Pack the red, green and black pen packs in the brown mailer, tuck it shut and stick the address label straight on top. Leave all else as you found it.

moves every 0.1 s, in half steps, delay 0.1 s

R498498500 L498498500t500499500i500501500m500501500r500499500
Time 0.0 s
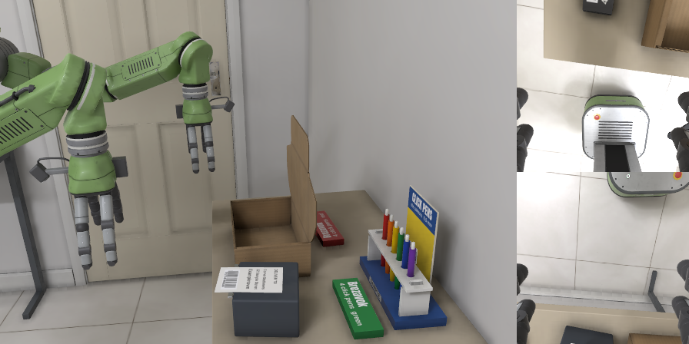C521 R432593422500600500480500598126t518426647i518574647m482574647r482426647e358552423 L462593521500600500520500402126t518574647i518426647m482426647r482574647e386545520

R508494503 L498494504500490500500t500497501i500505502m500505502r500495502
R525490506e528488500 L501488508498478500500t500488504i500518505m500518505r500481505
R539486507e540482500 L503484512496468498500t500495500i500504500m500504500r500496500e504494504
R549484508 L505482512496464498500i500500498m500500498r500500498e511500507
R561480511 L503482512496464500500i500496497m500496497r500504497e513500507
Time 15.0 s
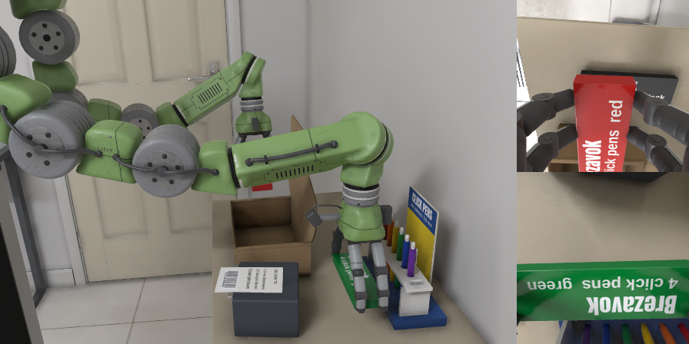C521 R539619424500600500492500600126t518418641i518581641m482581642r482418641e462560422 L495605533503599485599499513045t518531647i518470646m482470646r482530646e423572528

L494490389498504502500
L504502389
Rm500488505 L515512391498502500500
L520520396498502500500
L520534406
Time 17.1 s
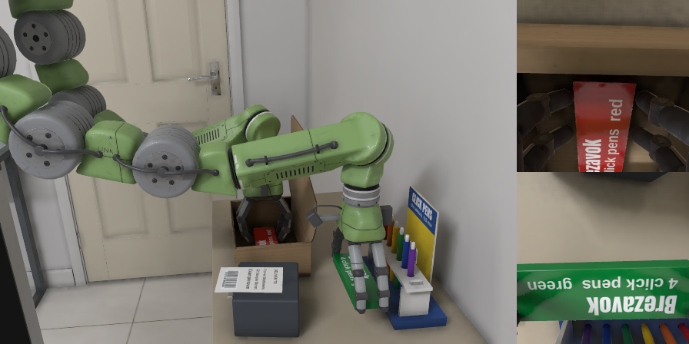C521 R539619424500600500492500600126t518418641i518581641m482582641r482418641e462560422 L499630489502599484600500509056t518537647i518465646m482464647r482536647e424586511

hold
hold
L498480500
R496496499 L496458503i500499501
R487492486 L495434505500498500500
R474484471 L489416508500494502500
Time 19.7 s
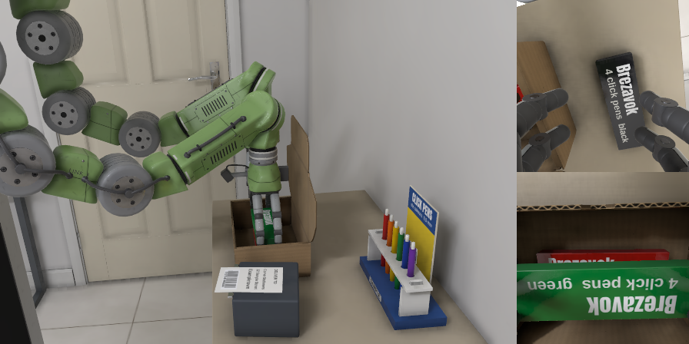C521 R500619479499600499491501600126t518418641i518581641m482582641r482418641e435578443 L498611525500600497518503598062t518539647i518462647m482462646r482538647e426576521

R499532496 L513524524504468499500
R497524496t500506503i500490504m500491504r500510504 L510520518504474499500
R498512498t500502501i500497501m500497501r500503501 L504510509502484500500
Rt500499500i500501500m500501500r500499500
Rt500499499i500501499m500501499r500499499
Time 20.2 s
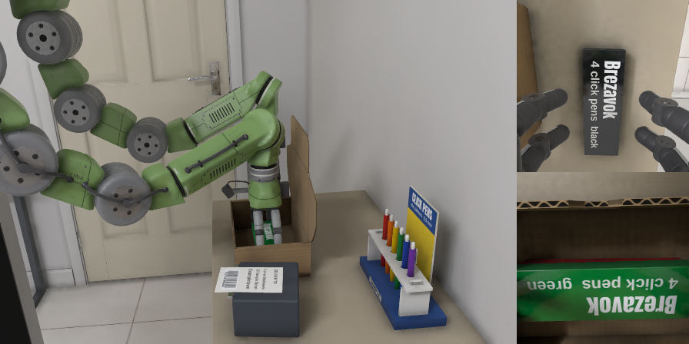C521 R500628479500600500491500600126t518418641i518582641m482583641r482417641e434582442 L502617530500600500491500600062t518539647i518461647m482461646r482539647e430580522

Rt500498499i500501499m500501499r500498499 L498498498
Rt500498498i500502498m500502498r500498498
Rt500495496i500505497m500505497r500496497
Rt500495496i500506496m500505496r500495496
Ri500504497m500504497r500496497
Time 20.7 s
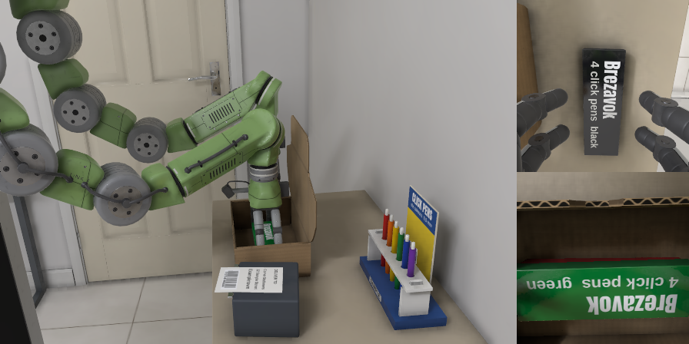C521 R500628479500600500491500600126t518413638i518587638m482587638r482413638e434582442 L502617530500600500491500600062t518539647i518461647m482461646r482539647e430580523

Rt500498499
Ri500501500
Ri500501500m500501500r500499500
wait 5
R499500496 L500498498
hold
hold
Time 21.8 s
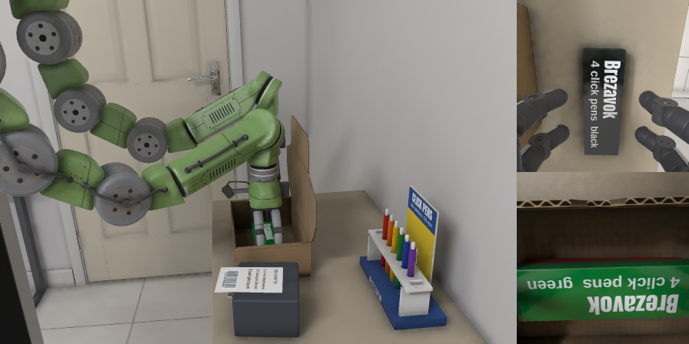C521 R500629479500600500491500600126t518410636i518590636m482590636r482409636e434582442 L502617530500600500491500600062t518539647i518461647m482461646r482539647e430580522

L498498498
hold
R498494498 L498502498
R498480498 L498516498
R498460498 L498532498
R500436498 L498544498
R499418496500498500500t500502502i500498502m500497502r500503502 L496550499t500497500i500503500m500503500r500497500
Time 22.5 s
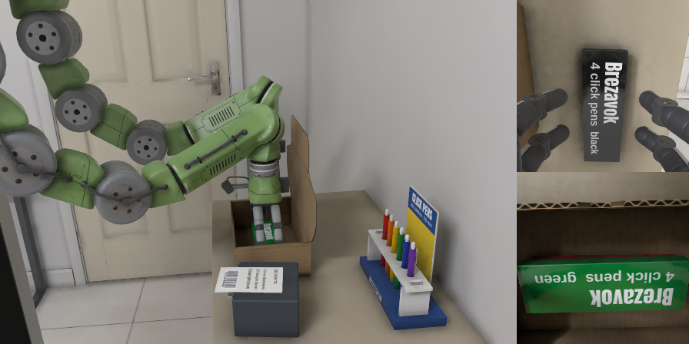C521 R500624479500600500491500600126t518410636i518590636m482590636r482409636e434581442 L502621530500600500491500600062t518539647i518461647m482461646r482539647e429583522

R496422478500486498500t500502501i500497502m500496502r500505502 L496544499t500495500i500505500m500505500r500495500
R496434458500474498500t500505503i500491505m500491505r500510505 L498534498t500493500i500508500m500508500r500492500
R495446444498466498500t500504503i500496503m500496503r500504503 L498518498t500497500i500502500
R495452434498464498500t500501501i500497502m500498501r500501501e477434466 Lt500496499i500506499m500506499r500494499e500504500
R494456430500464498500i500501500m500502500r500497499 Lt500492499i500512498m500511498r500489498
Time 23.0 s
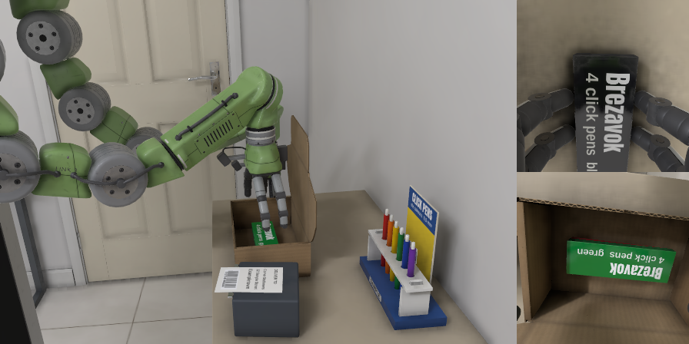C521 R500605471502600500474500597126t518414639i518584640m482584640r482417640e434571439 L502632530500600500491500600051t518533647i518467647m482467646r482533647e427587522

R496458429500464498500t500504503i500496503m500498502r500502502 Lt500488497i500517496m500515496r500484496
R498460431497462496500t500504503 Lt500490498
R500460431497462496500t500506504i500495503m500495503r500506504 L498496500m500514497
R505462432497464496500t500504503i500495503m500495503 L498484500r500486497
R509464435497464496500t500506504i500495503m500495503r500507504 L498466500
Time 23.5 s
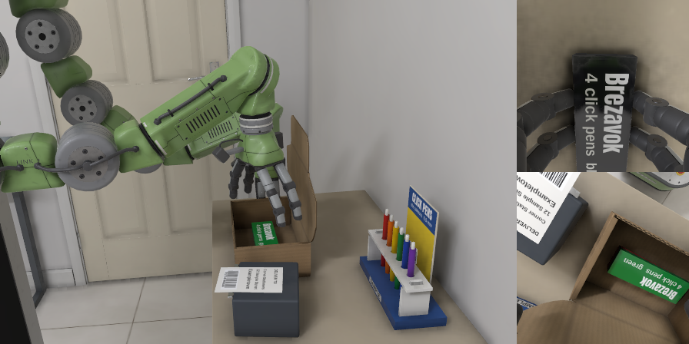C521 R499594451504600501442502581126t518418642i518581643m482582642r482418642e427559430 L502632530500600500491500600045t518530646i518470646m482470646r482530646e427587522

R514464438498462498500t500508504i500496503m500495503r500504503 L500450498
R517466442498462498500t500505502i500495502m500493503r500506503 L498442498
R522466445497464496500t500507501i500494502m500495502 L498448498
R522468449497466495500t500503500i500494501m500496501r500506501e528496486 L500460500
R518472460497470496500t500505500i500494500m500495500 L498480500
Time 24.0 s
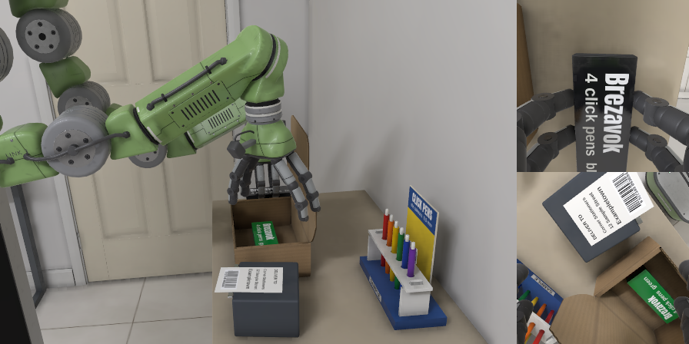C521 R504585435507600501417505556126t518427647i518574646m482574646r482426646e428550424 L502620530500600500491500600045t518530646i518470646m482470646r482530646e429583522

R514478469498476498500t500499500m500494500r500505500e521496492
R507488482498486498500t500502500i500499500m500498500r500502500 L498498500
Rt500503501i500494502m500494502r500507502
Rt500501500i500499500m500499500r500501500
Rt500501500i500497501m500496501r500503501
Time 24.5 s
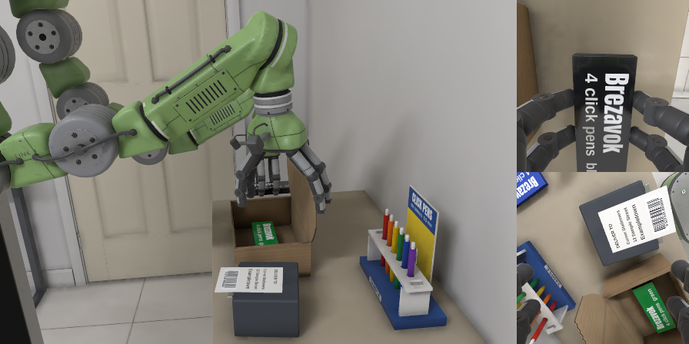C521 R508581428508600501409507540120t518432647i518567647m482568647r482432647e432550422 L502618530500600500491500600045t518530646i518470646m482470646r482530646e430582522

Rt500505501i500492501m500491501r500509501
Rt500500499i500502499m500502499r500499499
Rt500499499m500504499
hold
Rt500499500
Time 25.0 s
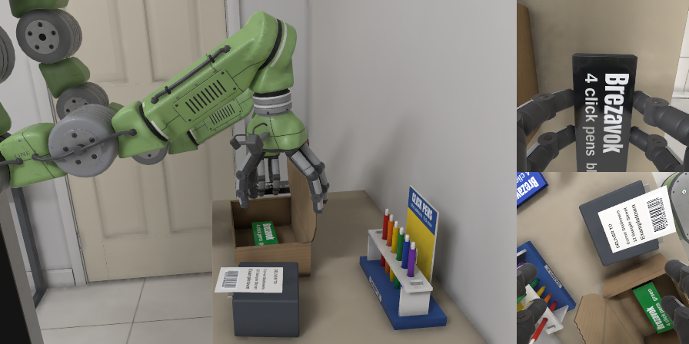C521 R508581428508600501409507540115t518434647i518565647m482565647r482436647e432550422 L502618530500600500491500600045t518530646i518470646m482470646r482530646e430582522

hold
Rr500499500
hold
L487496498500504500500
L471492496500514500500
L454486493500524500500
R496498501 L443478489500532500500
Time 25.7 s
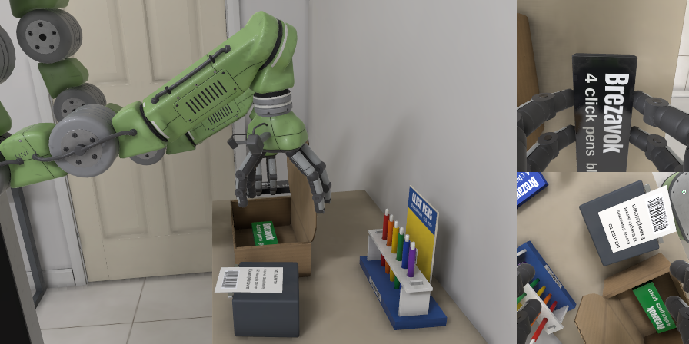C521 R508581428508600501409507540119t518432647i518567646m482567647r482432646e432550422 L499617530500600500496500600045t518530646i518470646m482470646r482530646e427582522

L442472483500536500500
L452466475500538500500
L467466468500538502500
L482472463500536502500
L494478460500536500500
